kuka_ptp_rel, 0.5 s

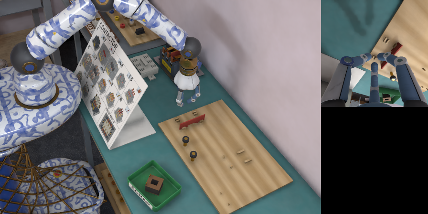R joints 8 48 -30 81 26 57 45, 551 -244 941, 1 0 -100, 2 -100 0, 18, tips 0 -17 147, 15 8 146, -15 9 146. Torso joints 575. Base. Camera -57 -1099 2006, 35 59 -73, 88 -47 4

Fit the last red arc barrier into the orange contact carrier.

PTP_REL {A1 6.50, A2 3.48, A3 -0.96, A4 -2.73, A5 1.77, A6 0.00, A7 -6.53}
GRIP(18.2)
